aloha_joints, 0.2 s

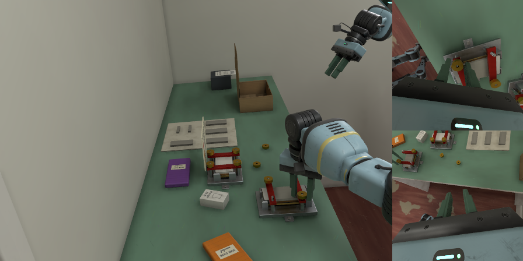R joints 151 77 -95 135 -85 66 28, 444 -250 1068, 54 36 -76, 57 -82 0, 26. L joints 110 47 -77 102 -96 97 128, 522 243 886, 0 0 -100, 96 -28 0, 32. Torso joints 367. Base. Camera 490 1109 1506, 31 -85 -43, -95 -29 -11
[1.914, 0.814, -1.343, 1.781, -1.672, 1.687, 2.231, 0.29, 2.628, 1.347, -1.656, 2.359, -1.488, 1.156, 0.481, 0.24, 0.367, 0.000, 0.000, 0.000]

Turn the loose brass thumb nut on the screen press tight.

[1.916, 0.814, -1.349, 1.781, -1.673, 1.683, 2.681, 0.29, 2.626, 1.348, -1.657, 2.361, -1.490, 1.155, 0.481, 0.24, 0.368, 0.000, 0.000, 0.000]
